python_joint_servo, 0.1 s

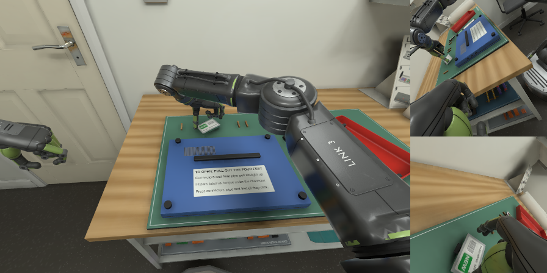R joints 98 -1 -102 55 68 -109 115, 593 -78 828, -1 -12 -99, 40 -91 10, 88, tips 15 -4 125, 23 99 126, 6 100 126, -10 40 65, -21 39 59. L joints 83 76 -69 94 123 -87 -62, 410 352 862, 1 0 -100, -12 99 0, 16, tips 17 -25 106, 17 -68 108, 7 -43 74, -10 -40 66, -22 -39 60. Torso joints 234. Base. Head -7 43. Camera 104 -8 1208, 72 -9 -68, -12 -99 0
right.servo_j([1.719, -0.018, -1.784, 0.960, 1.183, -1.900, 2.013])
right.gripper.move(0.088)
right.move_thumb(0.015, -0.004, 0.125)
right.move_index(0.023, 0.099, 0.126)
right.move_middle(0.006, 0.100, 0.126)
right.move_ring(-0.010, 0.040, 0.065)
right.move_little(-0.021, 0.039, 0.059)
left.servo_j([1.442, 1.333, -1.201, 1.647, 2.139, -1.517, -1.090])
left.gripper.move(0.016)
left.move_thumb(0.017, -0.025, 0.106)
left.move_index(0.017, -0.068, 0.108)
left.move_middle(0.007, -0.043, 0.074)
left.move_ring(-0.010, -0.040, 0.066)
left.move_little(-0.022, -0.039, 0.060)
torso.move(0.234)
base.move(0.000, 0.000, 0.000)
head.move(-0.124, 0.751)

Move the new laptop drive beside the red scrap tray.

right.servo_j([1.693, -0.010, -1.788, 0.968, 1.172, -1.888, 2.024])
right.gripper.move(0.062)
right.move_thumb(0.016, 0.010, 0.126)
right.move_index(0.023, 0.093, 0.128)
right.move_middle(0.006, 0.093, 0.126)
right.move_ring(-0.010, 0.041, 0.064)
right.move_little(-0.021, 0.039, 0.057)
left.move_index(0.017, -0.069, 0.108)
left.move_middle(0.007, -0.043, 0.073)
left.move_little(-0.021, -0.039, 0.059)
